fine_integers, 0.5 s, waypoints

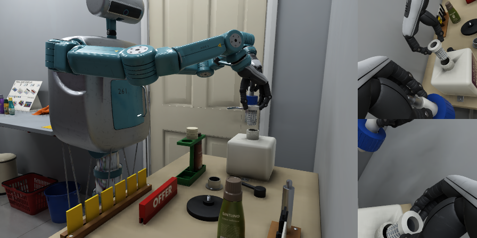R 611 37 234, 0 0 -100, 76 65 0, 32, tips 15 20 124, 21 67 125, 3 66 125. L 568 210 284, 0 0 -100, -67 74 0, 14, tips 15 -30 124, 22 -59 126, 3 -58 126. Base. Camera 759 -811 333, -44 88 -17, 89 45 1
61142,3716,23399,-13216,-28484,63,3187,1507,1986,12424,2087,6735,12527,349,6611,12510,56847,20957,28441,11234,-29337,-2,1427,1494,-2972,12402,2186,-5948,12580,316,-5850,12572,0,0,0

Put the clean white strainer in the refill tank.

61352,4099,22989,-13282,-28499,19,1733,1597,3444,12134,2044,5847,12305,386,6086,12331,56847,20921,28467,11459,-29239,-33,28,1720,-5234,11617,2007,-4411,11960,431,-5230,12327,-35,47,0
